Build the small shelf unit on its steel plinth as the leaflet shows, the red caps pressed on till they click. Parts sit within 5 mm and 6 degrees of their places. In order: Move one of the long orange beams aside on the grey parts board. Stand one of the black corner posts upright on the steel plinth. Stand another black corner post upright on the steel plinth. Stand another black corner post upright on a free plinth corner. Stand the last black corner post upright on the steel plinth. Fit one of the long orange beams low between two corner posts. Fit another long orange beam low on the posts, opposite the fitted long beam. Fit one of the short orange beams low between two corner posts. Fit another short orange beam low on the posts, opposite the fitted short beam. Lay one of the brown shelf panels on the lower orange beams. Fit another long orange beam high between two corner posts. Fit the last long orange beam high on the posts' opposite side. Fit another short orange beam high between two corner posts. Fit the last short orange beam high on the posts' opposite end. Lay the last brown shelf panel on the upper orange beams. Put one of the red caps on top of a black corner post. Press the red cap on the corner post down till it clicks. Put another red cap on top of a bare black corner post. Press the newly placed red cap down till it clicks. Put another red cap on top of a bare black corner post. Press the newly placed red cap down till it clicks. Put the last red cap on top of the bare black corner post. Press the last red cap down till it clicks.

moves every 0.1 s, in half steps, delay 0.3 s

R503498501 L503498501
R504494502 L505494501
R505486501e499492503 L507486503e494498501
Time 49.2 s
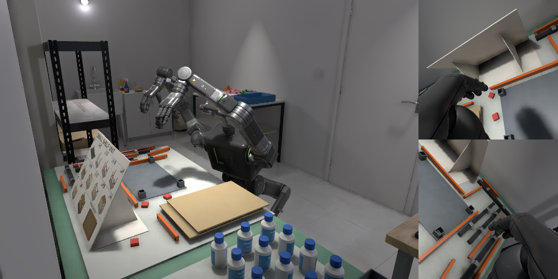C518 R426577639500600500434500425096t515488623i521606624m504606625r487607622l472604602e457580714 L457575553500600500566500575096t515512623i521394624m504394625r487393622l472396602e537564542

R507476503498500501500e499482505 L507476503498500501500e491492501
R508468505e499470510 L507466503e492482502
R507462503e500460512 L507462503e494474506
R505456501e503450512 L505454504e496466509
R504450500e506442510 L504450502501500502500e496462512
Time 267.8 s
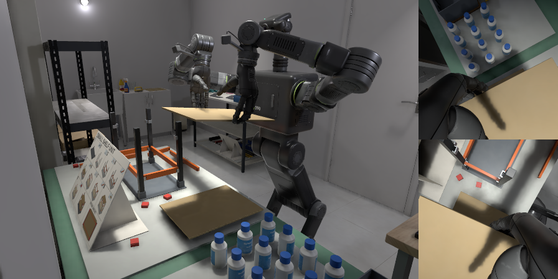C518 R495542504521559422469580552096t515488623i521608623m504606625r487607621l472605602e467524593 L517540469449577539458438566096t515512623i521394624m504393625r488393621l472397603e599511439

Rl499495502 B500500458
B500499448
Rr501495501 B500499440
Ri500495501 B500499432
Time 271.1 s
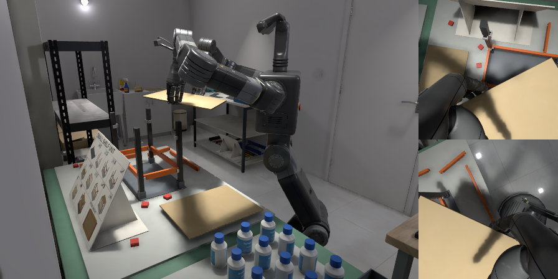C518 R480542592453559435521580557096t516488623i521608623m504606625r488608622l472604602e531524669 L466540552498577564525438574096t515512623i521395624m504394625r488394622l472397603e495511470

R492486486495506503500l499492504 L497488514506504499500i499498499m499516502r499509502
R478470483496510505500l499488505 L475470513507508500500m499516502
R463460478497516507500l499492504 L451464511508516502500i500497499
R454466474498524508500r500498501l499488505 L431468513508524502500
R452476471498532508500l499491504 L420478515508528502500i500497499
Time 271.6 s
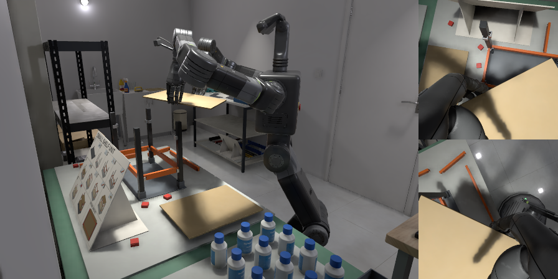C518 R480541592452559435521580557096t516488623i521608623m504606625r487607621l472604602e531524669 L466540552499577564526438574096t515512623i521396625m504394625r488394622l472397603e494511470

R451482469498534508500l499487505 L419486516509530504500i500499500
R453486468498532508500i500498500l499491504 L423490519512530504500i500501500
R453490468499532510500i500498500l499488505e485462448 L425492519512530504500
R451494469501534509500r501499500l499492504e488460444 L428494520509530504500r500509503
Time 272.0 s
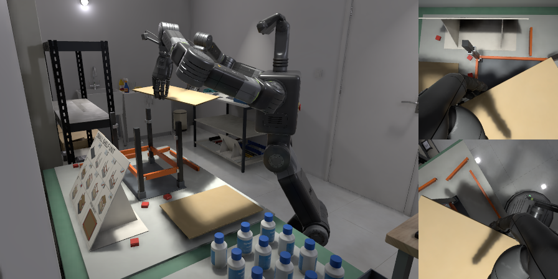C518 R471535590442559444527579555096t516488623i521608623m504606625r487607622l472603602e527518662 L452534552507576565538437568096t515512623i521393624m504394625r487394621l472397603e492511474

R448494468500534512500l499488505e483470438 L429496522509530504500
R445498467499534510500l499491504 L427500523509532504500
R440502466499532510500l499487505 L425502522509530504500
R441508468501530509500r500499500l499491504 L430506523508528502500
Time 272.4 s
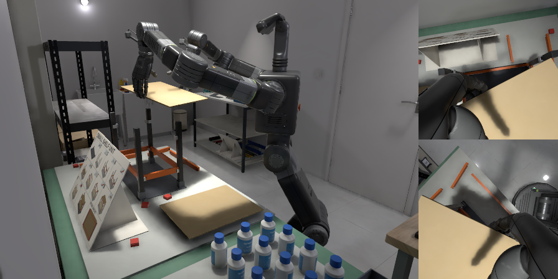C518 R462534585430559459536578551096t516488623i521608623m504606625r487607622l472603602e524511652 L435533553519573565553437556096t515512623i521394624m504393625r487393621l472397603e488513481

R445510470499526510500l499487505 L438508521507524500500
R449518477499520510500l500491504e488494442 L450518518505518501500
R447528483498514508500l500488505e492500451 L458528516504512500500
R460536484499510510500l501491504 L476538510505506501500
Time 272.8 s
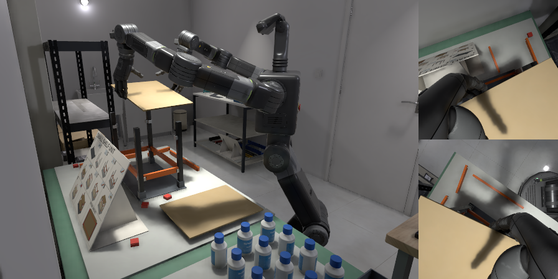C518 R451535581422557476543578545096t516488623i521608623m504606625r488606622l472603602e520508638 L418534554529572563565437542096t515512623i521394624m504393625r488393622l472397603e483513496

R481542484502504511500r499500500l500487505 L499544505510504501500r499509502
R498542480507502512500i499498500l500490504 L517544497514502503500r499510502
R505544478508502514500l500487505 L525544492516500504500
R507546477511502514500l500491504e488530488 L530546491516500504500
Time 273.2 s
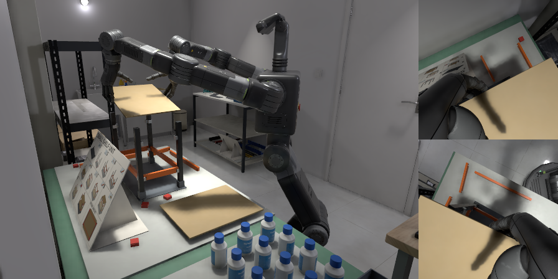C518 R442541578418556485546578542096t516488623i522608623m504606625r488606621l473603602e518509629 L407540555533572561570438535096t515512623i521394624m504393625r488393622l472397603e480515511

R506550480511500514500l500488505e487532487 L527550495516500504500m500517501
R506550482511500514500i499499500l501491504 L527552498516502504500
R504552484509502515500l500488505e488534479 L525550499516502504500
R503550482508502514500l501490504e485544479 L526552496515502502500e519538446
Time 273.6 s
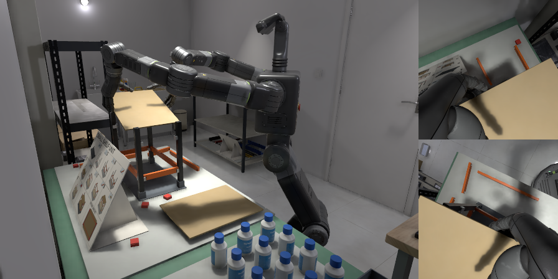C518 R443551574415552490542577549096t516488623i521607624m504606625r487607621l473602602e517512628 L408549551530569567574440529096t515512623i521394624m504393625r487393622l472397603e481523492

R501548483e487542482 L524550497512502500500
R501544486500500507500r501500500e490536487 L523548503
R498546489e489544490 L520546506r500508501
R499546491l500490504e489556493 L520548509
